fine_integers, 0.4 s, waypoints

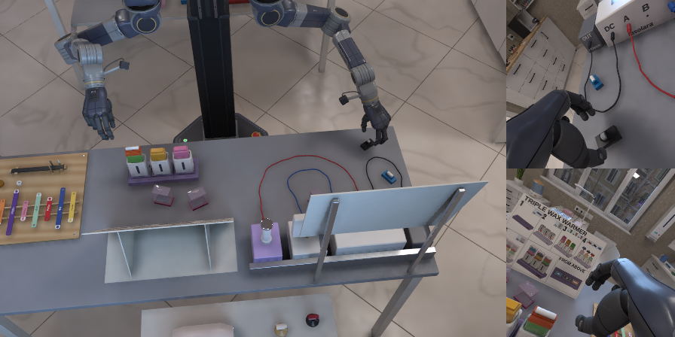R 492 -320 272, 31 13 -94, 95 -4 30, 49, tips 14 15 125, 23 79 125, 7 78 125, -10 40 66, -22 39 60. L 428 560 65, 0 0 -100, -87 -50 0, 54, tips 15 -13 125, 24 -81 125, 6 -81 125, -10 -40 66, -22 -39 59. Base. Camera 1506 61 1520, -55 4 -83, 8 100 -1
49191,-31969,27220,21311,20854,4774,4894,1446,1465,12455,2347,7875,12508,656,7843,12500,-970,4009,6584,-2168,3912,5954,42758,55960,6523,-27178,15698,37,5381,1511,-1250,12454,2364,-8131,12529,633,-8131,12511,-977,-4015,6643,-2168,-3878,5929,0,0,0

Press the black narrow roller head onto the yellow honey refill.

49195,-31961,27218,21314,20855,4779,4891,1452,1473,12457,2344,7880,12505,659,7848,12496,-974,4052,6509,-2153,3913,5965,42808,56060,3738,-27359,15539,21,3771,1522,-2033,12458,2363,-7221,12532,629,-7213,12511,-981,-4014,6652,-2152,-3878,5915,-3,-14,3
